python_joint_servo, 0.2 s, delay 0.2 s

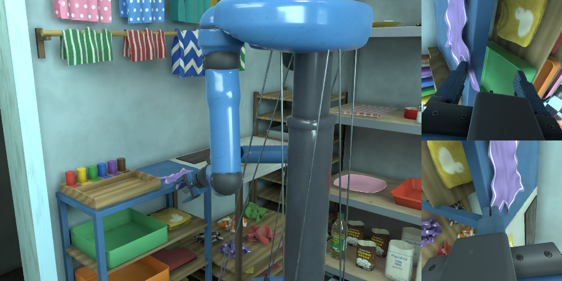R joints -39 -20 109 -42 -50 -35, 441 -71 739, 82 0 -57, 57 0 82, 2. L joints -40 -22 104 -48 -46 -27, 426 81 707, 82 0 -57, -57 -1 -82, 76. Torso joints 598. Base. Camera -752 1151 1323, 66 -71 -24, -73 -68 -1
right.servo_j([-0.681, -0.344, 1.902, -0.736, -0.870, -0.604])
right.gripper.move(0.002)
left.servo_j([-0.697, -0.376, 1.817, -0.837, -0.798, -0.463])
left.gripper.move(0.076)
torso.move(0.598)
base.move(0.000, 0.000, 0.000)

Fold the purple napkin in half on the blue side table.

right.servo_j([-0.680, -0.344, 1.902, -0.735, -0.871, -0.605])
right.gripper.move(0.001)
left.servo_j([-0.675, -0.373, 1.856, -0.780, -0.814, -0.534])
left.gripper.move(0.038)
